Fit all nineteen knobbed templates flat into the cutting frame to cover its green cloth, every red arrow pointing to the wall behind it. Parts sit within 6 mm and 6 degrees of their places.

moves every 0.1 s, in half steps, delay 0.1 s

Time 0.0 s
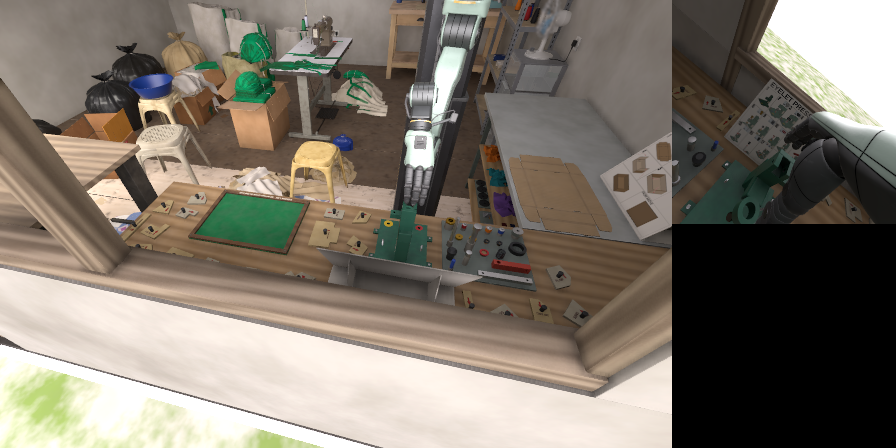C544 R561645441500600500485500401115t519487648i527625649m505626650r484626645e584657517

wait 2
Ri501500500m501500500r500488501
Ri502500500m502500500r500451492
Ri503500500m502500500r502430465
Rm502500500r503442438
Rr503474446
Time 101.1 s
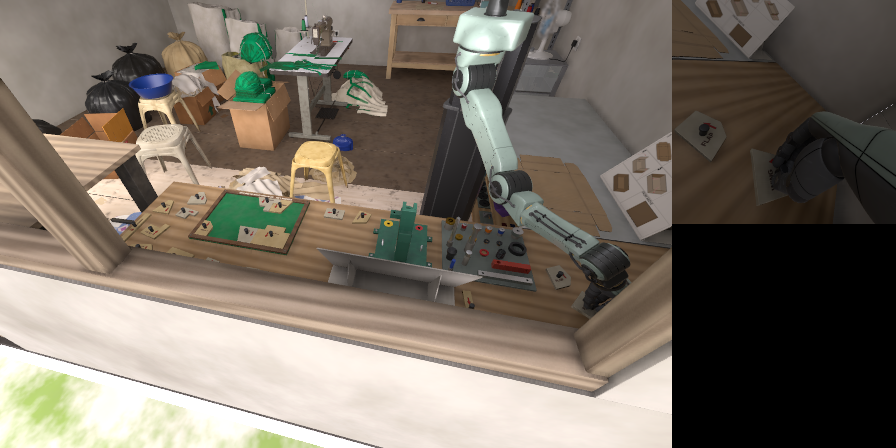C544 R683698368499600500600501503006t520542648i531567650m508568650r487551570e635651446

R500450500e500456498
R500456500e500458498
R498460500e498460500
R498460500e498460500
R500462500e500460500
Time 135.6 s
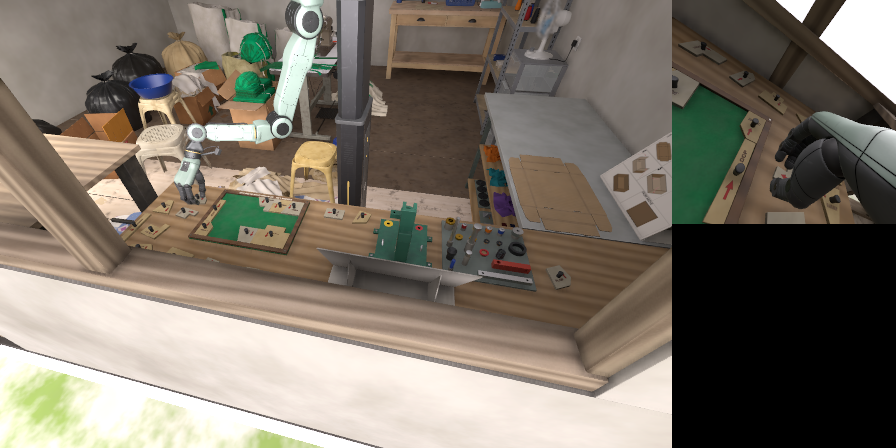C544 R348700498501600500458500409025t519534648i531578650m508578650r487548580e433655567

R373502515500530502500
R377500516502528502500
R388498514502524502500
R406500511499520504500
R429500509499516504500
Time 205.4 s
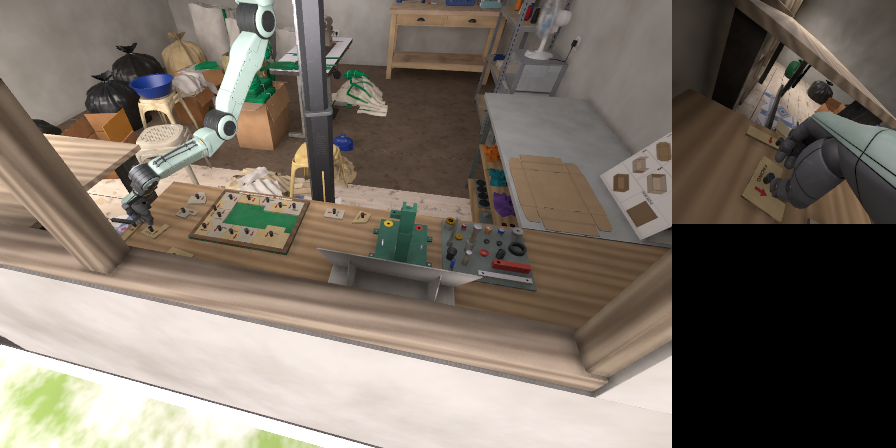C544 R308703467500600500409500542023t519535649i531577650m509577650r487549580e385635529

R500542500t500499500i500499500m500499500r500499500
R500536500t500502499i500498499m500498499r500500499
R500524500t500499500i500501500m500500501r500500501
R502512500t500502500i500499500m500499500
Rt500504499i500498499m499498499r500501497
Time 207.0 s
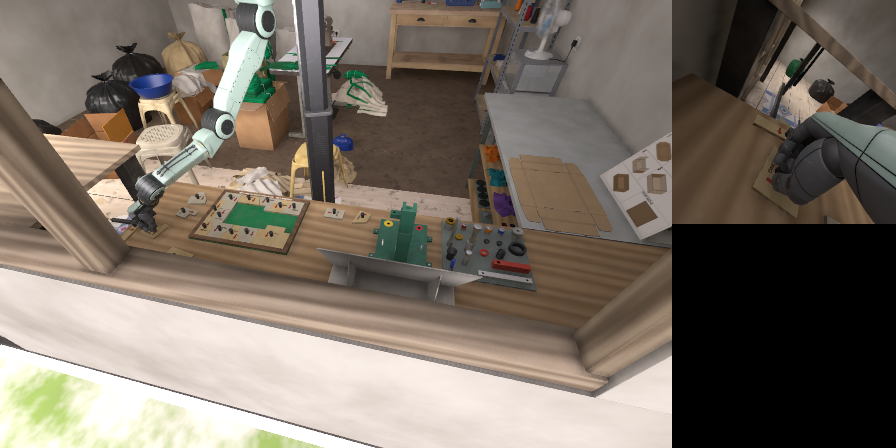C544 R308713467500600500409500542011t520542647i531572649m508572649r487550570e384633527

Rt500502500i500498500
Rm500499500
Rm500499500
Rt500501500r500500501
R500500500r500500502
R498498500r500499503
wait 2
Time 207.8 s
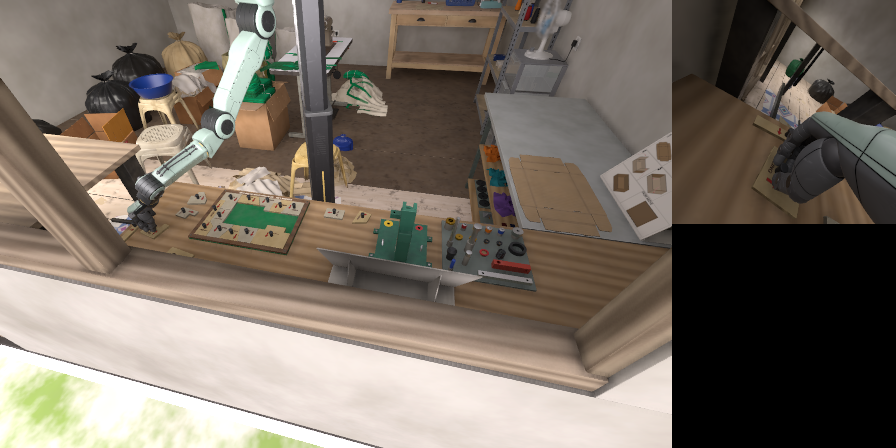C544 R308712467500600500409500542009t520543648i531571650m508571649r487550571e384633527

Rr500500501
hold
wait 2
Rt501500500i500501500
Rt500499500m500501500
Ri500501500
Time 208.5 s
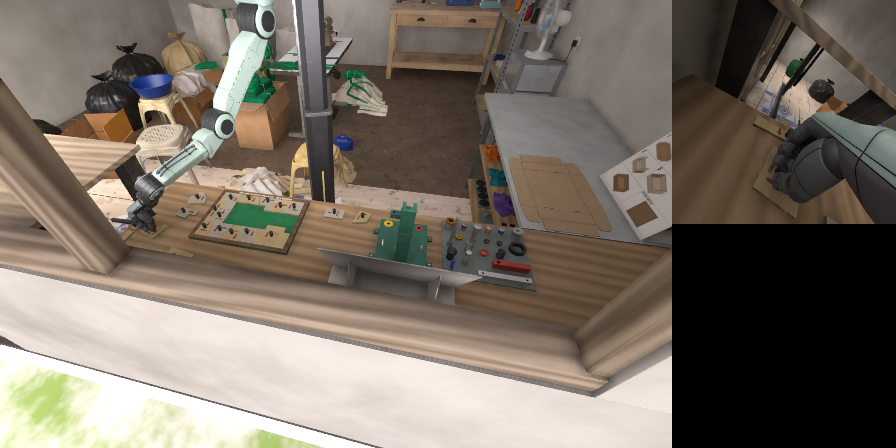C544 R308712467500600500409500542009t520543648i531571650m508571649r487550573e384633527

Rt500498500i500501500m500502500
Rt500498500i500502500m500502500
Rt500496500i500504500m500503500r500499501
Rt500496501m500503501r500499504
Rt500496501m500503501r500499505
Ri500501500r500500505
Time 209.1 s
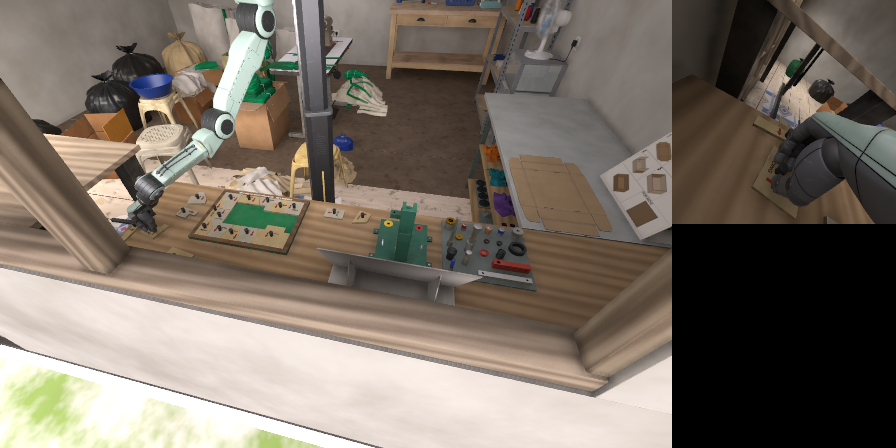C544 R308712467500600500409500542017t520538648i531575650m508574649r487549574e384633527

Rt500504500i500497500m500498500r500500504
Rt500506500i500496500m500496500r500500502
Ri500495500m500496500
Rt500505500i500495500m500496500
Rt500505500i500495500m500496500
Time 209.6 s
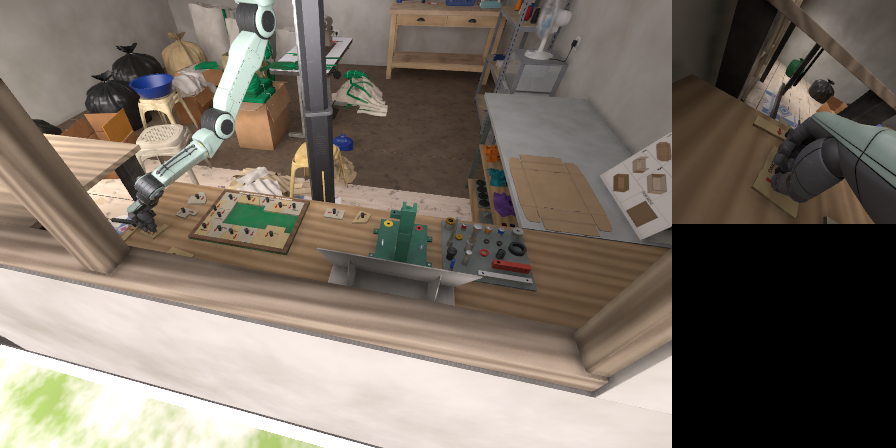C544 R308712467500600500409500542012t520542649i531572650m508572650r487548580e384633527

Ri500495500m501496500
Rt500499500i500501500m501499500
Rt500505498i499498499m500499499r500500499
Rt500508497i499496498m499498498r500500496
Rt500506498i499497499m500499499
Rr500500496
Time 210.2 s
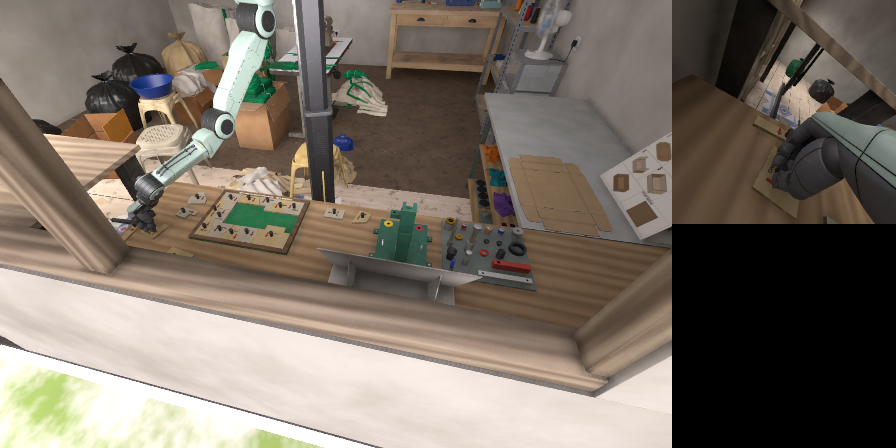C544 R308712467500600500409500542006t520544649i531570650m508570649r487549578e384633527

Rt501504499r500500497
Rr500501497
hold
hold
R502478500
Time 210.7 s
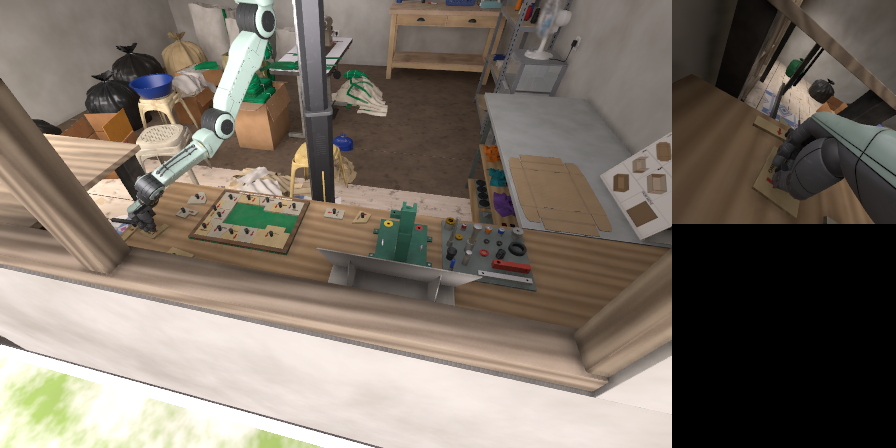C544 R308712467500600500409500542006t520544649i531570650m508570649r487549573e384633527

R502454500
R504442501500496500500
R508440501500492500500t501505498i500497499m499498499r500501499
R520450504500480500500t501506498i500496499r500501498
R532460504500468500500m500497499
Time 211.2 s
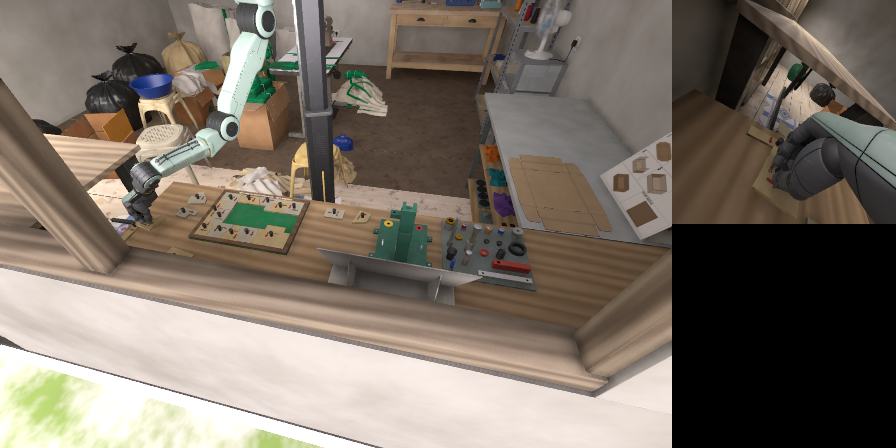C544 R309699467500600500407500538006t520544648i531569650m508570649r487550572e386637530

R542468506500462500500i499496499r500500498
R548470507500454500500
R551470508500448498500
R555470508500444498500
R558470507500442500500
